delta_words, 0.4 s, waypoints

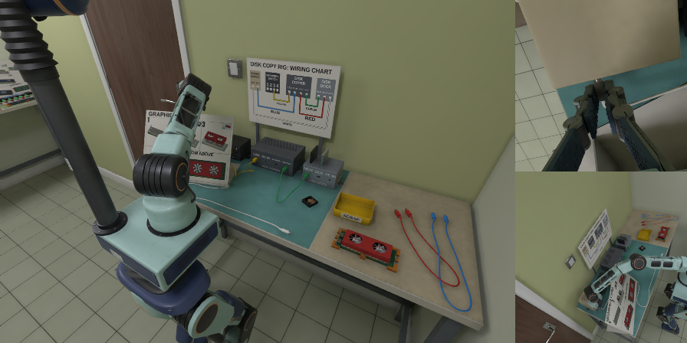R -343 620 1207, 0 100 1, 86 0 -50, 10. Base. Camera 1527, -1 56 83, 100 2 0

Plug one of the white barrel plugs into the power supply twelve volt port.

R left 7 up 1 away 5 cw 1 close 10
